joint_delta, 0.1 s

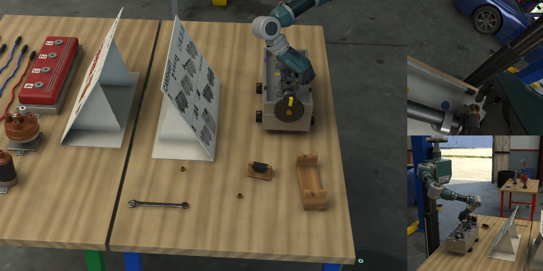R joints 72 27 -97 80 103 -99 -135, 444 -96 146, 0 0 -100, -99 -16 0, 11, tips 18 29 106, 17 66 108, 6 43 74, -10 40 66, -21 39 59. Torso joints 862. Base. Camera 30 1519 1308, 32 -70 -64, -91 -41 0

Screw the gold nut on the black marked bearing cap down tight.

R500499500500500500502494t500504500i501496500m500500500r500500500l500500500 B500500500
